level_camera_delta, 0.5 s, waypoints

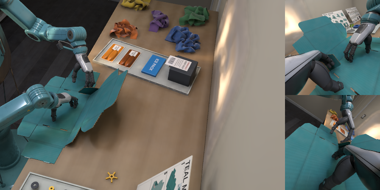R -270 1005 847, -3 100 3, 63 -1 77, 89, tips 15 -4 125, 22 98 125, 5 102 125. L -216 970 986, -26 91 -33, -79 0 62, 60, tips 15 -9 124, 21 -83 125, 4 -84 125. Base. Camera 1883, 5 72 69, 100 -7 0

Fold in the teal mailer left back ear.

R498509501498499503501t501502501i499497501m500503500 L484497530500500500501t500500500i500498500m500500500
